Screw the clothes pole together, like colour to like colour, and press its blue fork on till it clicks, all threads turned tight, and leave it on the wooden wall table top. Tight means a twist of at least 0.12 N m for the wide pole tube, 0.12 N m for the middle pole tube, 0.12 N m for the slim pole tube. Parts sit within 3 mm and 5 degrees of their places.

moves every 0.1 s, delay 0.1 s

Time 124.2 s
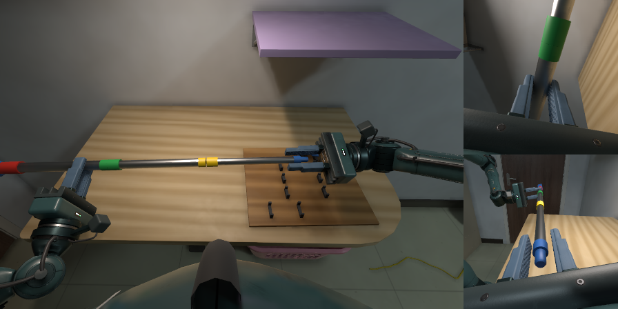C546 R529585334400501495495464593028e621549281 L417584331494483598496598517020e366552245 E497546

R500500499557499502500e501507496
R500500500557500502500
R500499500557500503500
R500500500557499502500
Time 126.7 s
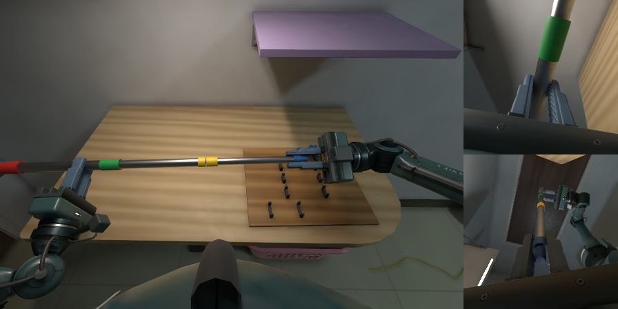C546 R529585334400501495505541409017e620564274 L417584331494483598497598517020e366552245 E497546

R500499500443501498500
R500500500442501498500
R500500500442501498500
R500500500443501497500e501489505
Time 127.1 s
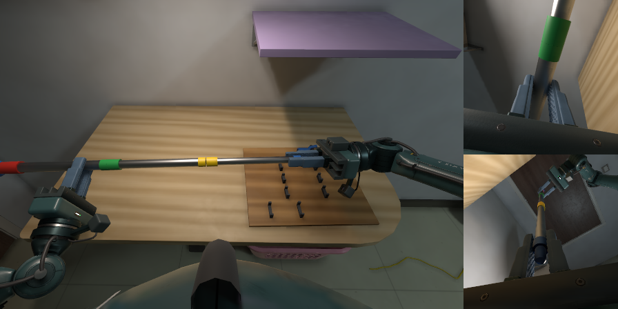C546 R529585334400500494505457410017e621559276 L417584331494483598497598517020e366552245 E497546

R499500500443501497500
R500500500443501497500
R500500500443501497500
R500500500443501497500e500488506
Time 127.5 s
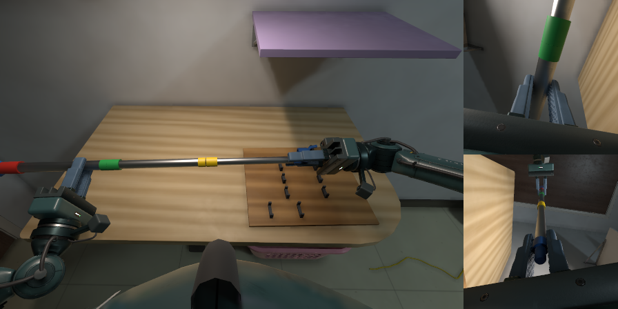C546 R529585334400500495501403474017e621555278 L417584331494483598497598517020e366552245 E497546

R500500500442501498500
R499500500442501498500
R500500500443501498500
R500500500443500498500
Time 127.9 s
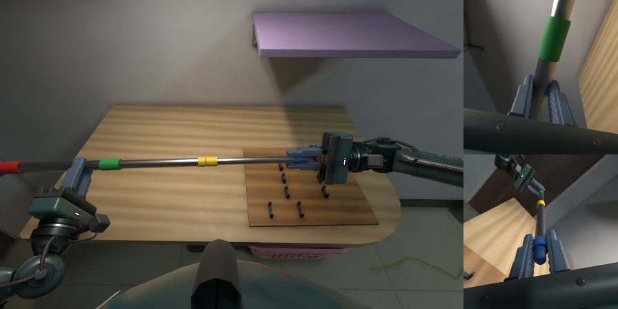C546 R529585334400500495497418557017e621551280 L417584331494483598497598517020e366552245 E497546

R499500500443501498500
R499500500443501498500e499489505
R500500500442501498500
R500499500442501498500
